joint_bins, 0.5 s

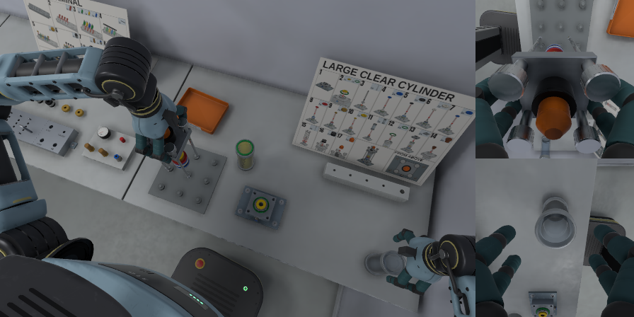R joints 118 91 -119 113 -91 89 16, 391 -423 169, 0 0 -100, -99 -11 0, 79, tips 18 -48 131, 19 48 131, -19 47 131, -19 -47 131. L joints 123 49 -94 117 -61 99 75, 373 155 347, 0 0 -100, 99 11 0, 69, tips 18 42 131, 19 -43 131, -19 -43 131, -19 42 131. Torso joints 710. Base. Camera 212 -122 886, 32 21 -93, 45 -89 -5

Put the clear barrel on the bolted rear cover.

112 125 120 125 120 105 128 168 128 129 128 128 129 128 128 128 128 128 127 128 128 128 128 128 128 128 128 123 128 128 128 128 128 128 128 128 128 128 128 128 128 128 128 128
